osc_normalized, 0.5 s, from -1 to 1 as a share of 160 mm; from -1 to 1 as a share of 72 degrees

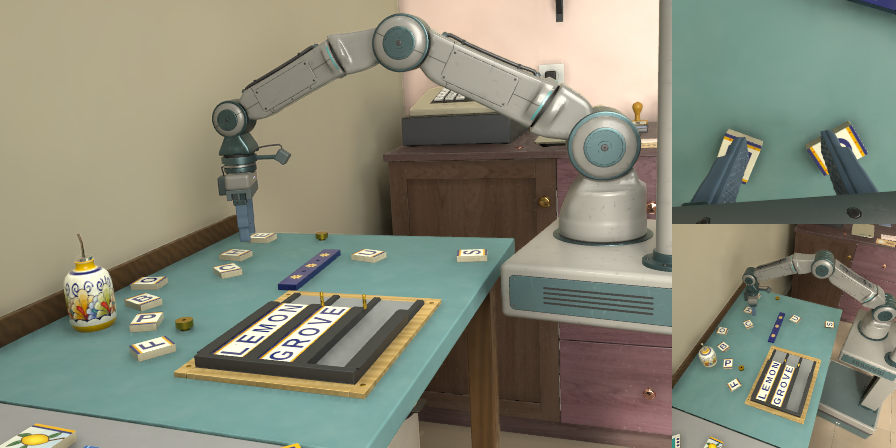R 695 192 69, 0 0 -100, -51 86 0, 60. Base. Camera -225 1309 398, 52 -82 -22, -85 -52 -8

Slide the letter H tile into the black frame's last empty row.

[0.285, -0.149, -0.128, -0.002, -0.003, -0.310, -0.08, 0.000, 0.000, 0.000]
